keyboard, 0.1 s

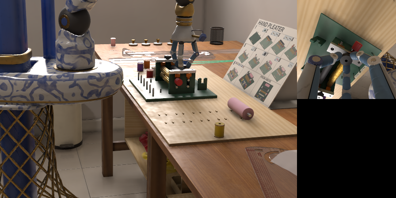R 134 408 1794, 0 100 0, -97 0 -25, 22, tips 0 -20 146, 15 9 147, -17 10 146. Base. Camera 1338, 1 29 96, 100 -2 0

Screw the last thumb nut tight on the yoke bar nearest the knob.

> e11 x15
